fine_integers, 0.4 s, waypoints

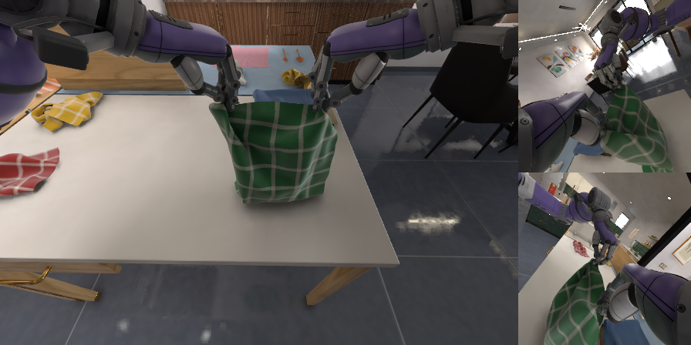R 471 -102 1073, 12 23 -97, 39 89 26, 0, tips 15 42 123, 21 52 126, 3 48 124, -12 47 121. L 472 58 1072, 18 -19 -97, -48 84 -25, 0, tips 13 -59 116, 22 -54 124, 3 -54 124, -13 -51 122. Base. Head 0 50. Camera 181 0 1248, 64 0 -77, 0 -100 0
47134,-10246,107254,6248,29789,3838,0,1465,4185,12308,2148,5227,12624,253,4840,12442,-1235,4657,12125,47192,5757,107183,-7783,28921,-3490,0,1283,-5934,11568,2233,-5403,12442,288,-5445,12441,-1266,-5090,12203,0,0,0,-15,8721

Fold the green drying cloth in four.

50926,-10373,110771,7078,28865,4565,0,2012,7493,10481,1847,2620,11321,481,3914,11935,-1237,4661,12129,50868,5809,110709,-9121,27813,-4169,0,1953,-7231,10742,1971,-3609,11530,464,-4600,12027,-1266,-5083,12203,-3,21,0,4,8694
